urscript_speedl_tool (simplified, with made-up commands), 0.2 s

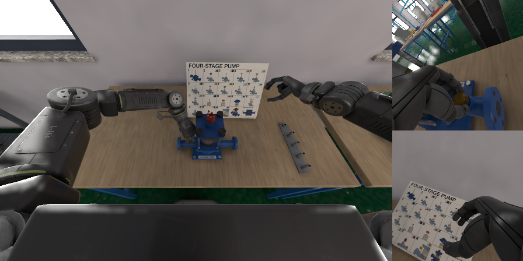R 281 347 393, -50 81 30, 0 -34 94, 38, tips 13 14 104, 20 65 105, 5 64 105, -8 34 55, -17 33 50. L -44 553 305, 0 100 -1, -61 1 79, 20, tips 13 -24 104, 20 -56 105, 5 -57 105, -8 -33 48, -18 -34 44. Base. Head 0 57. Camera 1439, 0 84 54, 100 0 0

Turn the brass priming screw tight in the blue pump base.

right: speedl(in_tool([-0.004, 0.000, -0.001, 0.00, 0.00, 0.00]), a=5)
right: rq_move(134)
right: set_thumb([0.000, 0.000, 0.000])
right: set_index([0.000, 0.000, 0.000])
right: set_middle([0.000, 0.000, 0.000])
right: set_ring([0.000, 0.000, 0.000])
right: set_little([0.000, 0.000, 0.000])
left: speedl(in_tool([-0.002, -0.003, -0.001, -0.02, -0.02, -1.67]), a=5)
left: rq_move(195)
left: set_thumb([0.011, 0.030, 0.009])
left: set_index([0.002, -0.022, 0.005])
left: set_middle([0.000, -0.023, 0.008])
left: set_ring([0.000, 0.000, 0.008])
left: set_little([0.000, 0.000, 0.000])
set_base([0.000, 0.000, 0.00])
set_head([0.00, 0.00])
